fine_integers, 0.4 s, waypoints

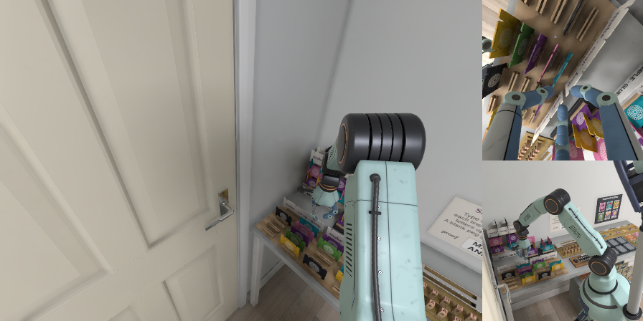R 339 -402 124, 2 -3 -100, 15 -99 4, 31, tips 0 -24 146, 20 12 147, -20 12 147. Base. Camera 47 162 744, 70 -45 -55, -54 -84 0
33914,-40235,12400,30965,2337,227,3082,0,-2359,14637,2018,1155,14682,-2027,1168,14653,0,0,0

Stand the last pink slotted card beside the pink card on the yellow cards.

35507,-35551,9200,30896,2334,145,3040,0,-2431,14643,2052,1164,14693,-2040,1170,14649,-31,1,0
